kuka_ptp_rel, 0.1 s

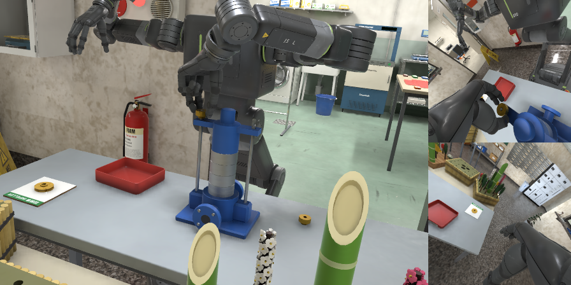R joints 117 96 -73 140 -87 91 -136, 292 -340 323, 0 0 -100, 100 0 0, 96, tips 15 -12 123, 21 106 124, 4 106 125, -13 107 122, -28 104 102. L joints 100 44 -87 80 130 -89 -74, 470 188 258, 0 0 -100, 39 92 -1, 31, tips 15 -24 125, 23 -70 125, 6 -70 125, -10 -40 66, -22 -40 59. Torso joints 278. Base. Camera 1181 615 455, -83 -46 -31, -50 86 7

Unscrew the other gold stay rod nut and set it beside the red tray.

R: PTP_REL {A1 0.11, A2 -0.09, A3 0.12, A4 -0.08, A5 0.13, A6 0.15, A7 0.02}
L: PTP_REL {A1 -0.15, A2 -3.70, A3 0.22, A4 -3.74, A5 -1.16, A6 -7.03, A7 -9.68}
SET_torso({t1 -0.8})
